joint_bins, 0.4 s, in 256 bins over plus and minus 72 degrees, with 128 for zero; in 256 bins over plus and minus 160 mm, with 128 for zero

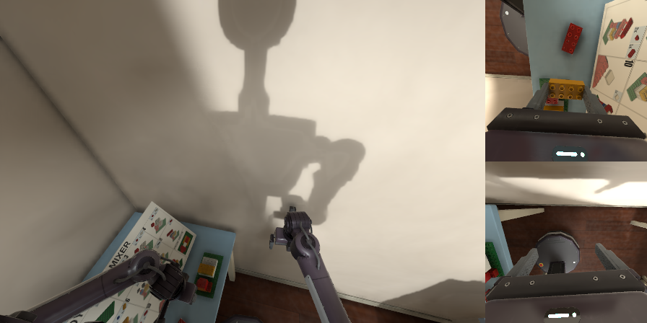R joints -4 1 -15 97 6 -93 9, 421 -139 148, 0 0 -100, 0 -100 0, 110. L joints -10 55 -36 117 -61 -52 103, 232 227 117, 1 0 -100, 13 99 0, 62. Torso joints 915. Base. Camera 135 11 872, 73 7 -68, 10 -99 0

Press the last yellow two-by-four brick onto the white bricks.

128 128 128 128 128 128 128 255 162 101 122 97 103 126 139 116 128 128 128 128
